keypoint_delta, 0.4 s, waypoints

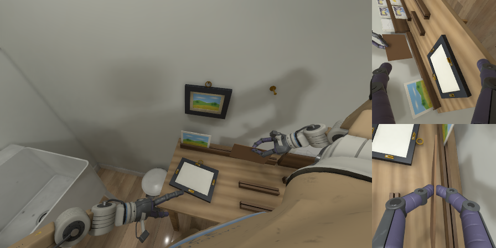R 332 543 394, -59 75 30, 30 -14 94, 0, tips 0 -6 145, 0 7 146. L -52 593 169, 82 49 29, -43 87 -26, 126, tips 0 75 146, 0 -74 147. Base. Head -31 43. Camera 740, 0 69 72, 100 0 0

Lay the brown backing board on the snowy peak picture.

R343510473509501520511499519t500519489i500471482 L501500500 B500500500 E500500
